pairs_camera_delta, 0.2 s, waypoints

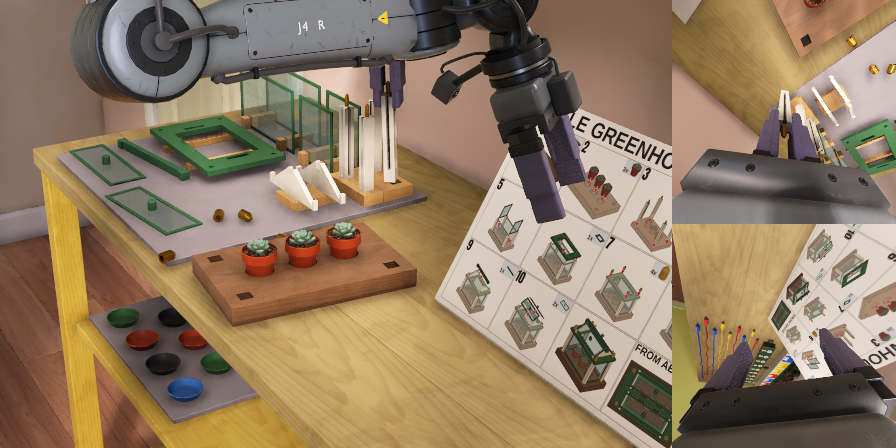R 228 -35 1097, 35 90 25, 39 -39 84, 94. L 76 -185 1570, 6 88 47, -95 -9 28, 17. Base. Camera 688, 0 -91 -42

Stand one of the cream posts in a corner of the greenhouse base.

R: position x=+0 y=+0 z=+0 | L: position x=-11 y=+13 z=-24 rotation rx=-0.3 ry=+13.0 rz=+6.3 grip=-17
